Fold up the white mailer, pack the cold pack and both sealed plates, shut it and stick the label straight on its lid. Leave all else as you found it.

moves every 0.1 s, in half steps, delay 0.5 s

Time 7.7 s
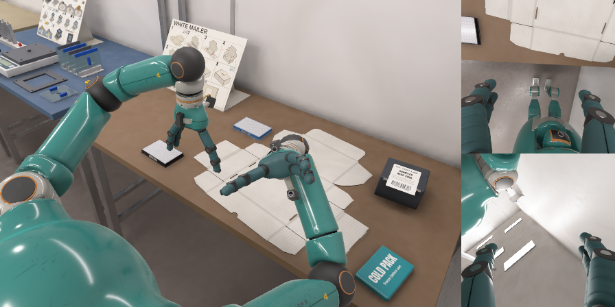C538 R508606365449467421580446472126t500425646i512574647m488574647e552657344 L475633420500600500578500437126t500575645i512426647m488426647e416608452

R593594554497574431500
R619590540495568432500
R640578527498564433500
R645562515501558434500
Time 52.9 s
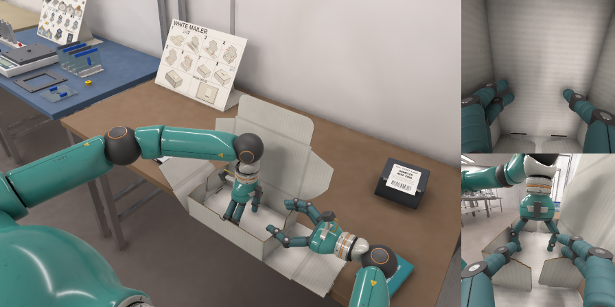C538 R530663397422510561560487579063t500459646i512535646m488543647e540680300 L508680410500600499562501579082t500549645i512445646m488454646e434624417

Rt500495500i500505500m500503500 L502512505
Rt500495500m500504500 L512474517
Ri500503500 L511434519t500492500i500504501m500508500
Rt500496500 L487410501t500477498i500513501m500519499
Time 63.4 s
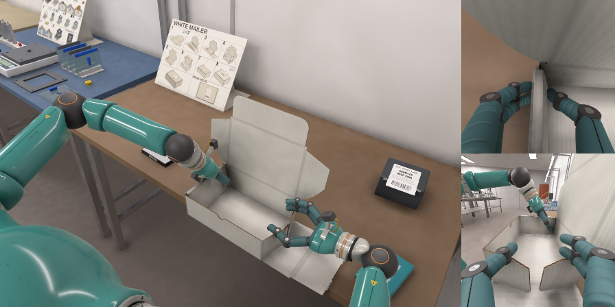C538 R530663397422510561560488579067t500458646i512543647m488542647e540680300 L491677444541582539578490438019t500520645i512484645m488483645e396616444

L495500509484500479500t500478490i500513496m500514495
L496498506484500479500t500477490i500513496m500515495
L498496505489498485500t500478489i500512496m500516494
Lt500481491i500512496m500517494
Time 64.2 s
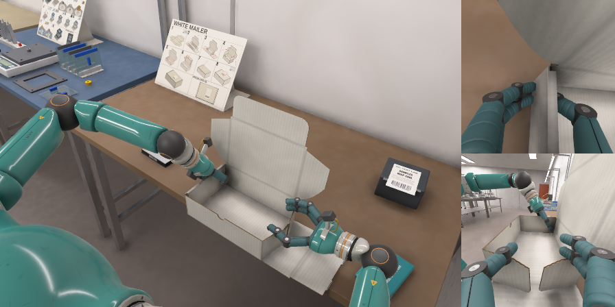C538 R530663397422510561560488579067t500458646i512543647m488542647e540680300 L490677445553580530575472440005t500511642i512491643m488488644e387620447

L503500501500500500500t500478488i500513494m500517493
L504502498511500504500t500482491i500510496m500514495e511486495
L505504496523498507500t500484492i500508497m500513495
L505504496530498508500t500486493i500507497
L504506494531498510500t500488494i500507497m500512496
L505504496528498509500t500489495m500511497
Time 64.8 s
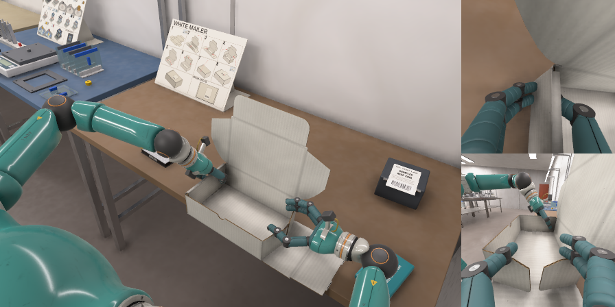C538 R530663397422510561560488579067t500458646i512543647m488542647e540680300 L490677445553579529575471441004t500511643i512492644m488488644e387620447

L505506496526498508500t500490496m500509497
L505512496518498505500
L503520497t500491496
L503520497m500508497
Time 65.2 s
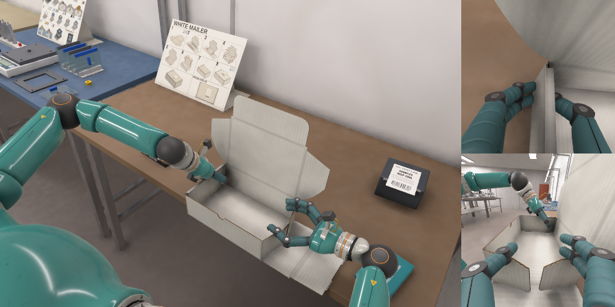C538 R530663397422510561560488579067t500458646i512543647m488542647e540679300 L490677445548576544577486438004t500511643i512490645m488488644e394617445

hold
hold
L504522498t500492496
L504524498
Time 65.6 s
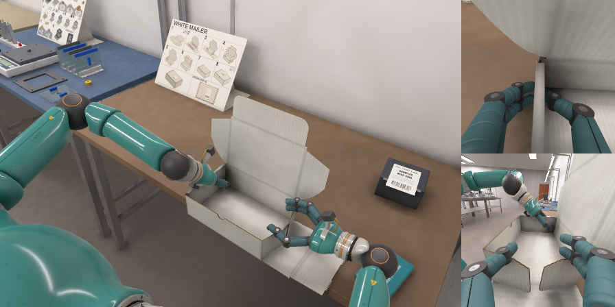C538 R530663397422510561560488579067t500458646i512543647m488542647e540679300 L491678445544570556579500438004t500510643i512489645m488489644e399616443

Li500507497m500507498
hold
hold
L503518497
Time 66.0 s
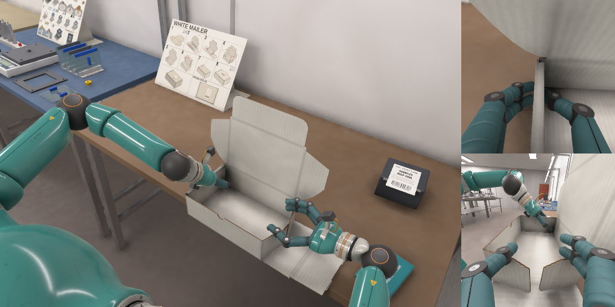C538 R530663397422510561560488579066t500459646i512543647m488542647e540679300 L491678444544571555578500438004t500510643i512489645m488489644e399616443

L503510497
L504504498
L504498498t500494498i500506498m500505499
Lt500498499i500502499m500502499
Lt500501500i500499500m500499500
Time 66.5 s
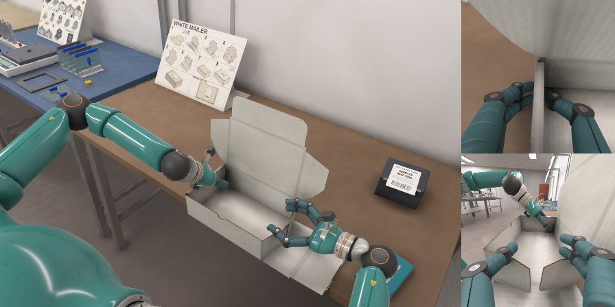C538 R530663397422510561560488579066t500459646i512543647m488541647e540679300 L491678444544571555578500438005t500510643i512488645m488488645e399616443

Lt500502500i500498500m500498500
L502502499t500503500i500497500m500497500
Lt500504500i500496500m500496500
Lt500508501i500493500m500493500
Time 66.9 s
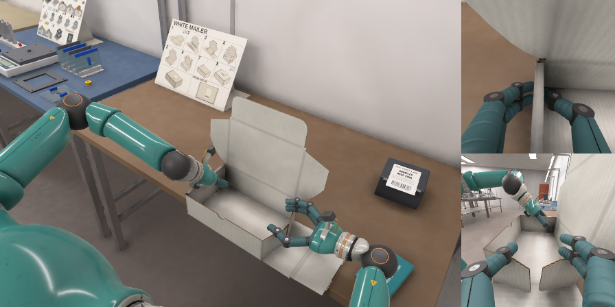C538 R530663397422510561560488579066t500459646i512543647m488541647e540679300 L491677444544571555578500438005t500510643i512488646m488488645e399616443

Lt500508502m500494501
Lt500507502
hold
L499496498t500503501
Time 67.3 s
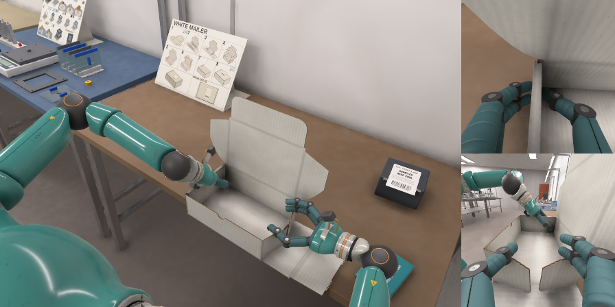C538 R530663397422510561560488579066t500459646i512543647m488540647e540679300 L491677444544571556578500438012t500514643i512484646m488484645e399616443

L490460487m500499500
L481420473e481446493
L477402464e479432488
L483410462498498501500t500504500i500495501m500495501
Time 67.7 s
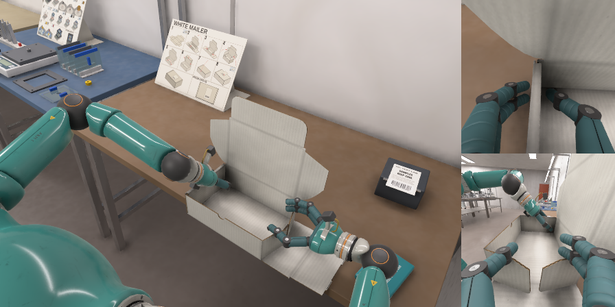C538 R530663397422510561560488579066t500459646i512543647m488540647e540679300 L491677444544570556578500438026t500522645i512478646m488479646e399616443

L498440470489488500500t500513500i500487501m500487501
L513474481480476500500t500520500i500479500m500480500
L520492486476470500500t500525500i500474500m500475500
L521494488476470500500t500521500i500478500m500478500
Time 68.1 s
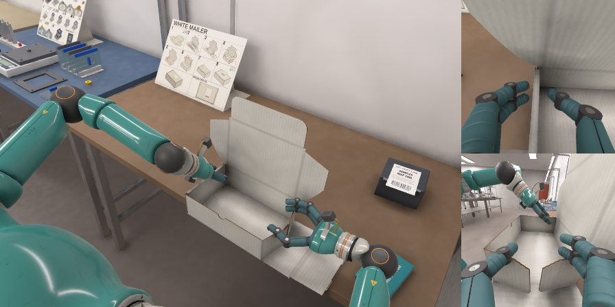C538 R530663397422510561560488579066t500459646i512543647m488540647e540680300 L487663439544570556578500438028t500523646i512478646m488478646e396607441

L519494489476472500500
L518494487476472500500
L517496490476472500500m500498499
L516496491476470500500
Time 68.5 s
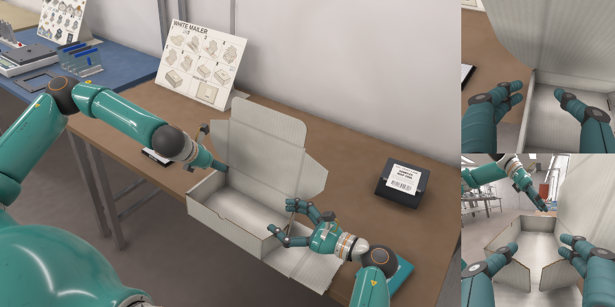C538 R530663397422510561560488579065t500459646i512543647m488540647e540679300 L488655434536577553587493451065t500542646i512460647m488460647e400602438

L516498491477470502500
L516498491478472501500
Rt500496500i500501500m500504500 L514498492478472499500
R501512502t500493500i500504500m500507500 L511498491476470500500
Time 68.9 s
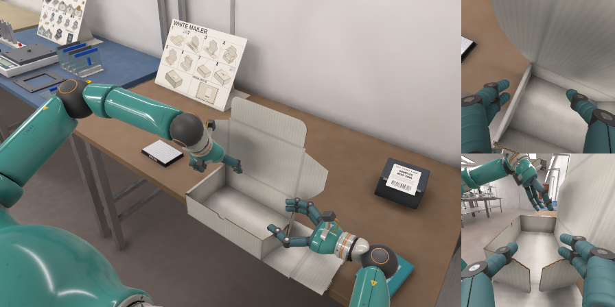C538 R530663397422510561560488579065t500459646i512543647m488540647e540679300 L492653431526586545595486472091t500555646i512446647m488446647e407603434

R504496498t500492500i500506500m500508500 L509500491476470500500
R508480494495500502500t500505500i500496500m500495500 L511502491478472499500
R514478483485504507500t500512500i500489500m500489500 L509502491478472499500
R520486471475508512500t500511500 L506504493476472500500
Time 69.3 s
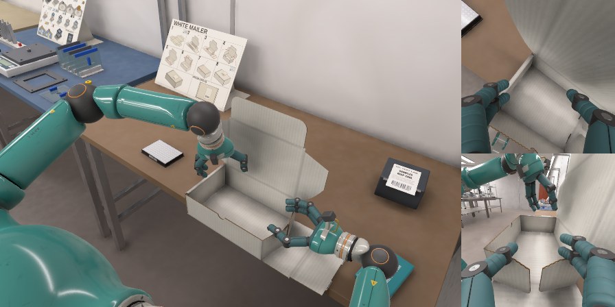C538 R530663397422510561560488579066t500459646i512543647m488540647e540679300 L494653428516593534599484496092t500555646i512446647m488446646e413604431

R524494465470510511500i500495500m500495500 L504508494476470500500
R525496464468512512500t500503500i500495500m500497500 L504512494478470499500
R524496465468512512500t500505499i500496499m500496499 L504518494480470500500
R524496465468510512500t500502500m500498500 L501524493483468501500
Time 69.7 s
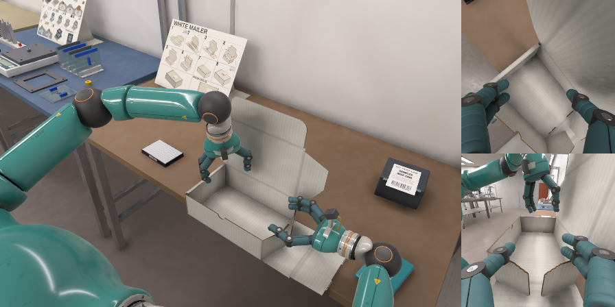C538 R532660396422512562561494579063t500460646i512541647m488539647e542677298 L496653426510597520597485521092t500555646i512446647m488446646e417606429

R524496465468510512500t500505499i500497499m500496499 L501534493483466501500
R522498466471512513500t500499500i500499500m500501500 L500542496485466500500
R512506468473514519500 L497548497486466502500
R502516471478518523500 L495550498487468501500
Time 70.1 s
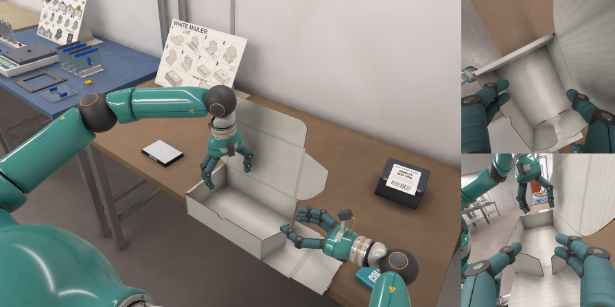C538 R538659388426520565567517572050t500466646i512534647m488533647e543669289 L497655424508600505589491544092t500555646i512446647m488446646e419610429

R497520469479520527500 L496558500489472500500
R497520469481520526500 L496566500491476500500
R495520469481520526500 L497568499494486501500
R495520469479520527500e475494450 L499564498
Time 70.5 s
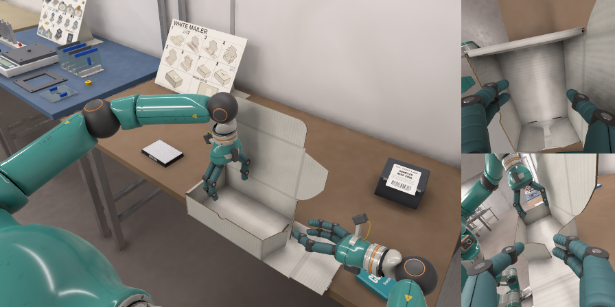C538 R542659381430527566570540559046t500468645i512532646m488531646e544662282 L497664423506600495575498566092t500555646i512446647m488446646e419615431

R495520469479518527500 L501540497
R492518468481518526500
R493520470481520526500
R494518472479520527500
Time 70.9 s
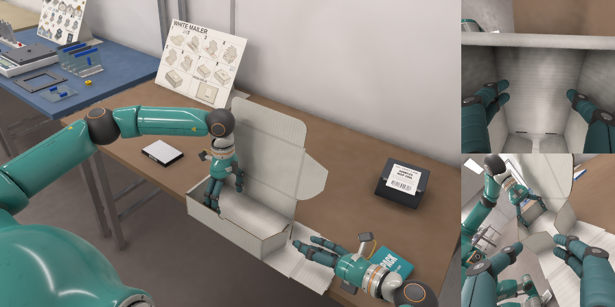C538 R541663374435524572568561540048t500467645i512532646m488532646e538663271 L496677422507599490562504578092t500555646i512446647m488446646e417623434

R494518472479520527500
R492518473479520527500
R491518476479518527500
R492518477481518526500
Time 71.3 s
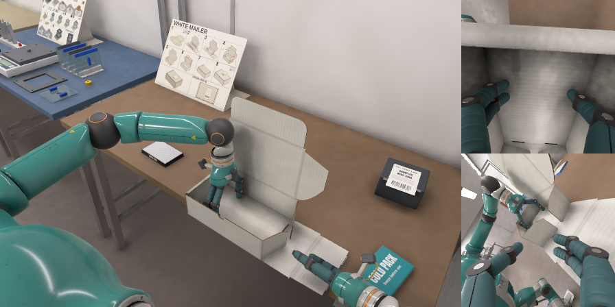C538 R540667367442523578559578520048t500467645i512532646m488532646e532662260 L496680422508599490562503578092t500556646i512446647m488446646e417625434

R491518480481520526500e473474464
R490524483481520526500
R487554486485524525500 Lt500499500
R486586489490528522500 Li500499500
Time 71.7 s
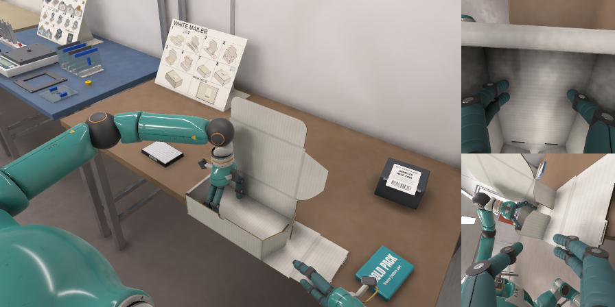C538 R538671361449525582543590499048t500467645i512532646m488532646e526659251 L496680422508599490562503578092t500556646i512446647m488446646e417625434

R486604498496528520500
R486602508497526517500
R491564509496516511500
hold
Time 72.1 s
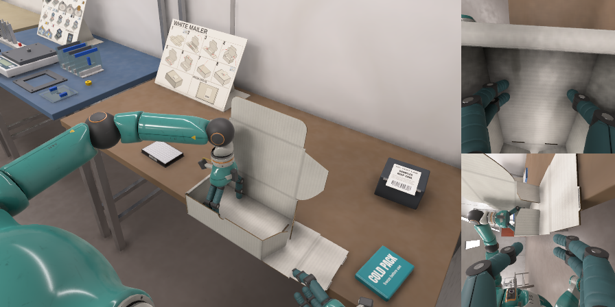C538 R536678357458527587523596481048t500467645i512532646m488532646e520656244 L496680422508599490562503578092t500556645i512446647m488446646e417625434

R501502502
R501500502499500498500
hold
R502500505
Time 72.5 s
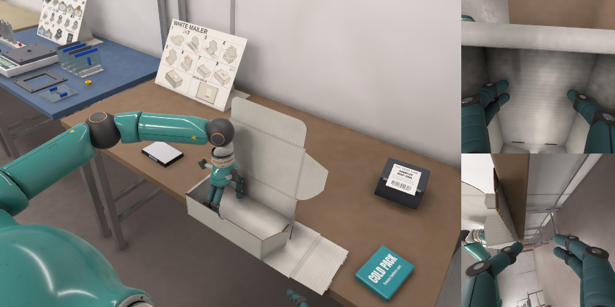C538 R533697358470525592507597476048t500467645i512532646m488532646e512665242 L496680422508599491562502578092t500556645i512446646m488446646e417625434

R507500530e528496518 Li500500501
R510498557
R511486563 Lt500499501
R511472552500498500500
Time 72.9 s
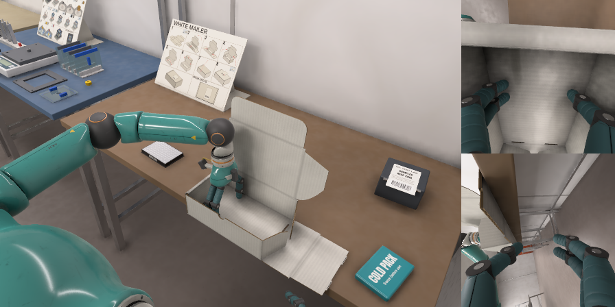C538 R533697358471526592508597475048t500467645i512532646m488532646e512665242 L496680422508599491562502578092t500555645i512446646m488446646e417625434

R509454529500490500500
R509438511500484500500 Lt500497501
R517430499500484500500
R526432490500486500500t500496500
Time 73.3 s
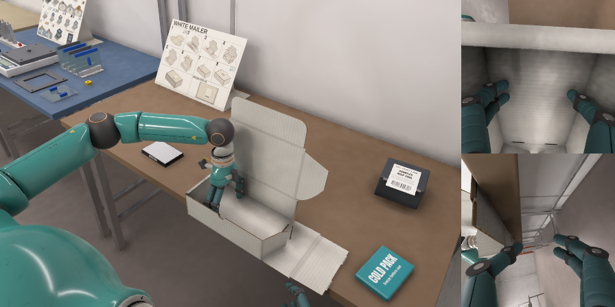C538 R535695367471526592508597476048t500467645i512532646m488532646e520664248 L496680422508599490562503578093t500556645i512446647m488446646e417625434

R531436486500490500500t500496501 Lt500495501
R532438492502492499500t500493501i500502500m500502500
R530442528507494490500t500493501 Lt500494500
R529450568514496483500t500491500i500504500m500503500e546486552
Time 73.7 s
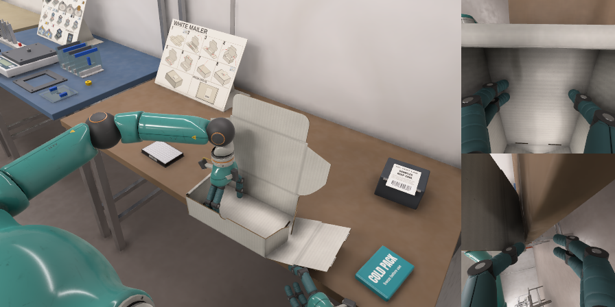C538 R537684370462526589510597477045t500470645i512532646m488532646e527659252 L497680422508599490561503579095t500558645i512446647m488446646e417625434

R521466585516498493500t500493500e546502563
R515480581515500509500t500492500i500505500m500504500 Lt500493501e498502501
R511490576512500517500t500494500 Li500501500
R509492577511498515500t500492500i500505500m500505500 Lt500492501
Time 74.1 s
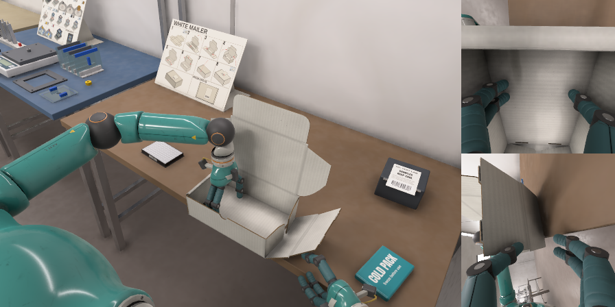C538 R543670371457525587515597479050t500466646i512533646m488533646e531654255 L496680422508599491562503579095t500558645i512445647m488446646e417625434

R505494574509498511500
R498494569506500508500t500494500i500504500m500505500 Li500502501
R485494555502500504500 Lt500492502
R476494539497498499500t500496500i500504500m500504500
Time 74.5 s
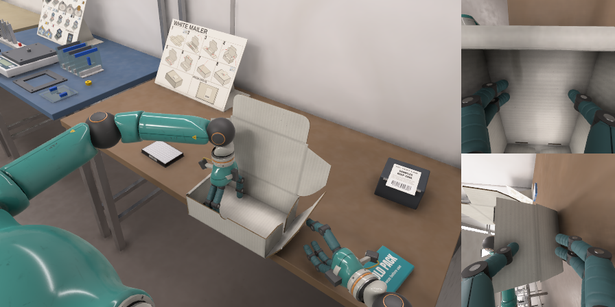C538 R547664388456514589513599490061t500458645i512537646m488536646e540657269 L497680422508599490562503579094t500557645i512445647m488446646e417624434

R478494523490498487500t500498500 Lt500491502i500503501
R485496516480496476500t500497500i500504500m500504500
R488496512477496473500 Lt500491501
R488496512475496474500t500499500
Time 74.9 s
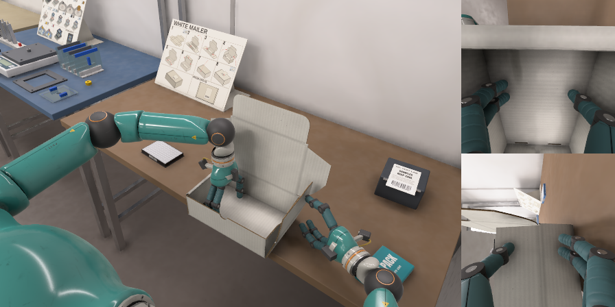C538 R546663402454507588506600495072t500452645i512541646m488541646e544661282 L497680422508599491562502579094t500557645i512444646m488446646e417624434

R488500512474496472500t500501500 Li500504501
R488502512476496471500i500501500m500501500 Lt500491500
R488504512474496472500t500502500 Lt500490500
R487506510474498472500t500503500i500499500m500500501
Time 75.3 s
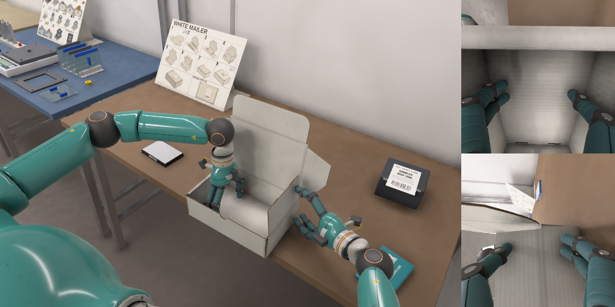C538 R542662406453523585520597485079t500449645i512545646m488545646e548649285 L497680422508599491562502579094t500556646i512445646m488446646e417624434

R489508509474498472500t500505500i500500501 Li500504501
R489512509476500471500t500505500i500499500m500499500 Li500505501
R489512509476500471500t500506500i500497500m500497500
R491514509476500471500t500510501i500493500m500493500
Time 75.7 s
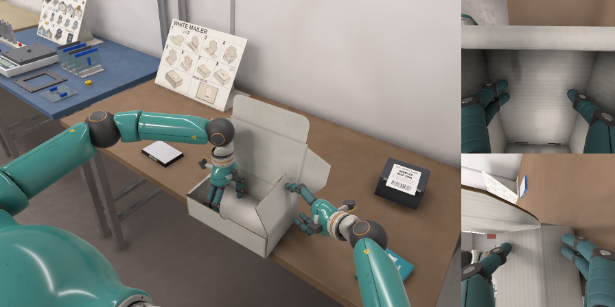C538 R539662408458547577540586469080t500449645i512546646m488546646e550633290 L497680422508599491562502579092t500555646i512445646m488446646e417624434

R493516508478502471500t500517499i500488499m500488499 Lt500493501
R494518507481504467500t500518499i500487499m500487499 Li500505501
R496518506483506468500t500518497i500487498m500487498
R497516503487504471500t500498501i500504501m500503501
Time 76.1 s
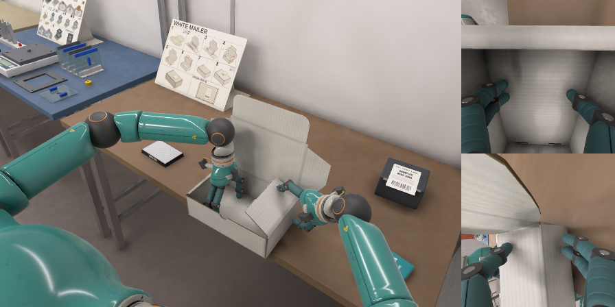C538 R537665410470568567557569456077t500451645i512545647m488545647e551628296 L497680422508599491562502579092t500554645i512445646m488446646e417624434

R499518503490504474500t500494501i500507501m500505501 Lt500493501i500505501
R499520503492504477500t500496501i500506501m500504501 Lt500494501
R498522501490504478500i500501500m500500501
R500522500489502476500t500499500i500497500m500496500 Li500505501
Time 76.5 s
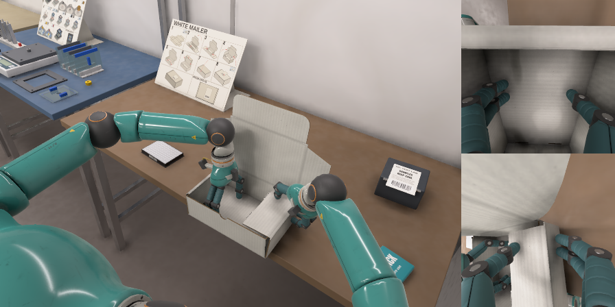C538 R535668411489581557569548446051t500465645i512532645m488535646e552630304 L497680422508599491562502579092t500554645i512445647m488446646e417624434

R500520500492502477500t500506499i500495499m500495499
R502518499494502483500
R504516498495500485500t500507500i500496500m500497500
R504516498495500485500t500507500i500497500m500497500 Lt500494501
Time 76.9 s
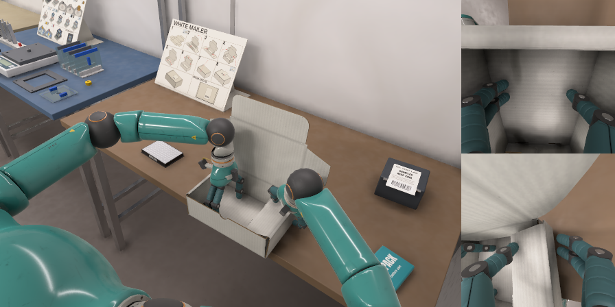C538 R535671411505585552575531441060t500460645i512537647m488538647e553631310 L496680422508599491562502578092t500555645i512446647m488446646e417624434

R502516499495500485500i500497500m500497500
R504514498496502486500t500506500i500496500m500496500
R505512498498502490500i500496500m500496500 Li500505501
R505508498498500495500t500505500i500496500m500496500 Lt500495501
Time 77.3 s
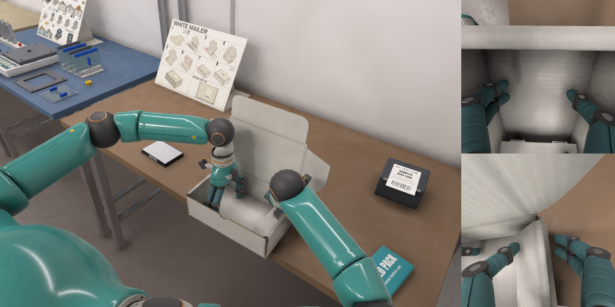C538 R536674411518586548577518439052t500464645i512532646m488533646e553633314 L496680422508599491562502578092t500555646i512446647m488446646e417624434

R505508498498500495500t500506499i500496500m500496500
R505506498498500495500t500507498i500495499m500495499
R505506498t500508498i500495499m500495499 Li500505501
R505506498498500496500t500509498i500495499m500495499
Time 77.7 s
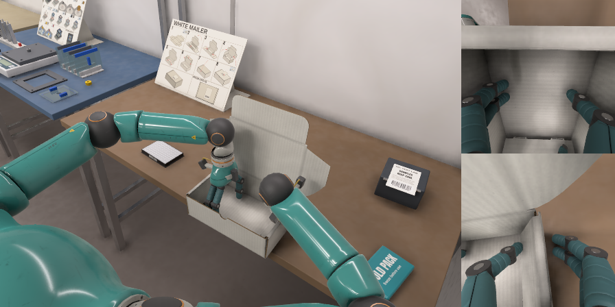C538 R536676410527584547578509438043t500469645i512528646m488529646e553635316 L496680422508599491562502578092t500555646i512446647m488446646e417624434

R506506495498500496500t500509498i500495499m500495499
R508506494t500510498i500495499m500495499
R510506493500500500500t500511497i500496499m500495499 Lt500495500
R512506492503500503500t500512497i500496499
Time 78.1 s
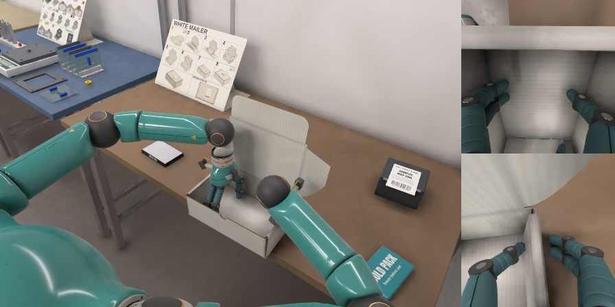C538 R537677409530584546578506438034t500473644i512523645m488524646e553635316 L496680422508599491562502578092t500555646i512446647m488446646e417624434

R514508492504502505500t500513497m500497500 Lt500496500
R516506491504502505500t500514497i500497500m500498500
Rt500515496m500498499 Lt500496501
R513506494500502500500t500516496i500498500m500498499
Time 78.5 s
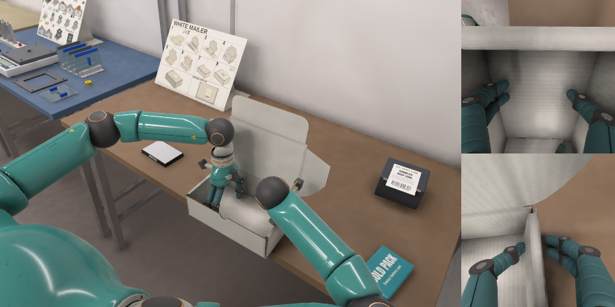C538 R537677409531583546579505439029t500473645i512518644m488519645e553635315 L496680422508599490562502578092t500555646i512446647m488446646e417624434

Rt500518495i500495499m500495499
Rt500519494m500495499 Lt500497501i500503500
Rt500519494i500496499 Li500502500
Rt500520493i500496498m500495498
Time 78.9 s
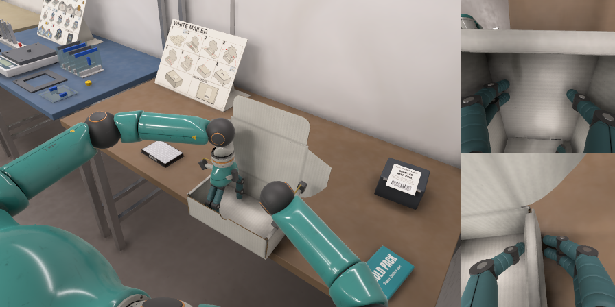C538 R538678408528582549579510439025t500473645i512515644m488516644e553634311 L497680422508599490562503578091t500555645i512447647m488446646e417624434

Rt500521493 Li500501501
R512506497i500495498m500494498
Rt500522492
Rt500523492i500494498m500493498 Lt500498501i500500501
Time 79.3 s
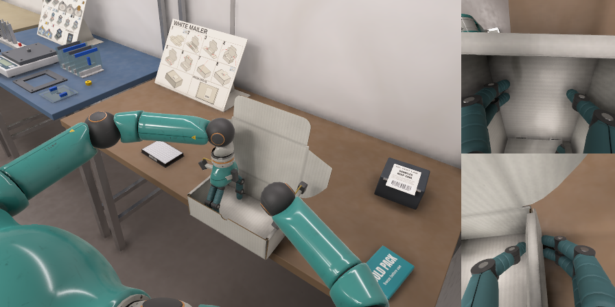C538 R538678408527582550579510439022t500475645i512513644m488514644e553634311 L497680421508599490562503578091t500555646i512448647m488446646e417624434

Rt500523491i500493497m500492497
Rt500524491 Lt500498500
R514506496503502507500t500524490i500492497m500491496 Lt500499500i500499500
R515504493511502515500t500525490i500491497m500490496
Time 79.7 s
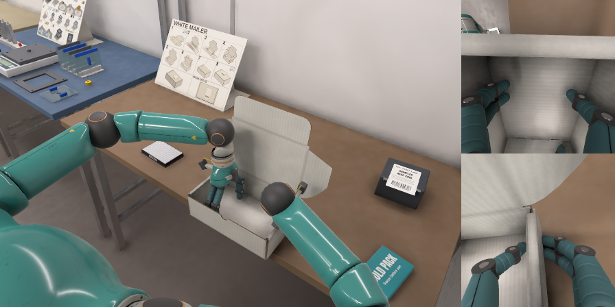C538 R538678408527582550579510439021t500475645i512512643m488514644e553634311 L497680422508599490562503578091t500555646i512447647m488446646e417624434

R516502493515502519500
R515498493515502519500t500527489i500490497m500488496 Li500498500
R512496497510502513500t500526488i500490496m500487495
Rt500523489i500490496m500485494 Lt500500501
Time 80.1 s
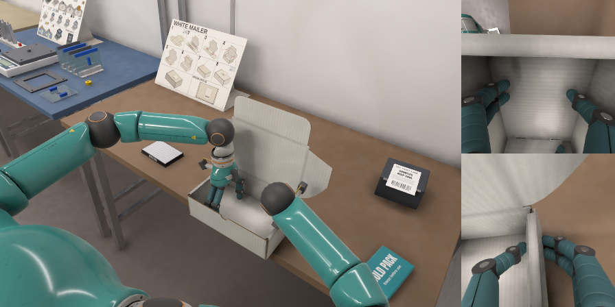C538 R538678408526582551579513440020t500476645i512512643m488514644e553633310 L497680422508599490562503578091t500555646i512447647m488446646e417624434

R506496499503500501500t500522490i500489496m500484494 Lt500500501
Rt500522489 Lt500501500
Rt500523488m500484493 Li500498501
hold
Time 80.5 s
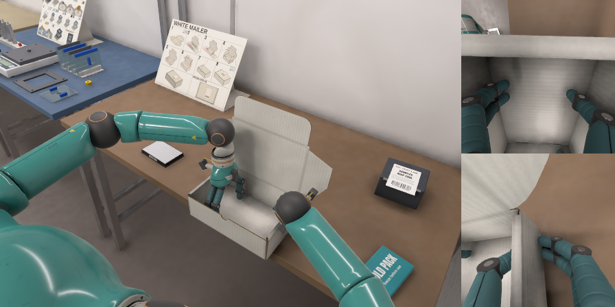C538 R539678407516580558576528441005t500486643i512506642m488510642e552630302 L497680422508599490563502578091t500555646i512447646m488446646e417624434

Rt500522488m500485493
R503498503500502489500t500519491i500494497m500488495 Li500497500
R502500504498504477500t500516493i500496498m500490496
R501502502498504470500t500514494i500497499m500491497
